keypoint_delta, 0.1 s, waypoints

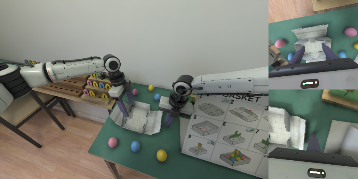R 170 482 291, -3 100 1, 95 3 -31, 0. L -28 432 355, 24 97 -8, 31 0 95, 78. Base. Camera 504, 0 65 76, 100 0 0

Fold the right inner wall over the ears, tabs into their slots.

R498500501504501498504501498 L492492503492506543468505467 B500500500
